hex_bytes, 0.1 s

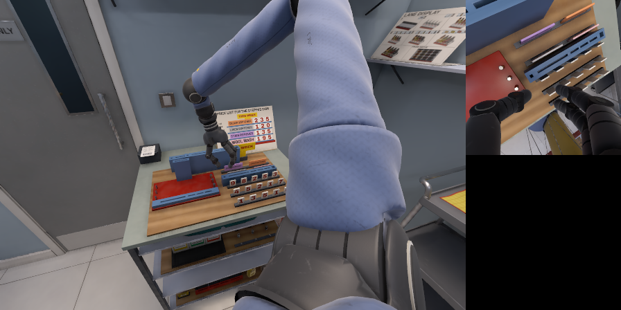R -41 498 680, 27 96 -8, 93 -29 -24, 43, tips 0 -34 177, 15 32 178, -15 32 178. Base. Head -51 33. Camera 1516, 0 55 83, 100 0 0

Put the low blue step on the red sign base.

8347CA8757BF88B677B63800800800800800800800800800800800800800800
